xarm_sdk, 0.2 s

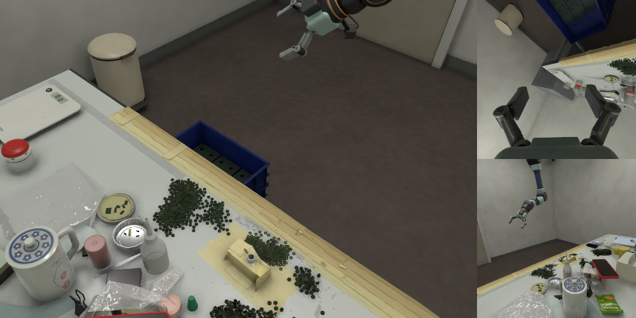R 160 -330 275, 25 -71 -66, 67 62 -41, 96. Base. Camera 873 163 739, -54 -47 -70, -66 75 1
arm.set_servo_cartesian([159.8, -329.9, 274.6, -147.9, 38.8, 154.3])
arm.set_gripper_position(850)
base.move(0.0, 0.0, 0.0)

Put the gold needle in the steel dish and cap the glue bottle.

arm.set_servo_cartesian([159.8, -330.0, 274.6, -147.9, 38.8, 154.3])
base.move(-1.5, -6.9, 2.4)
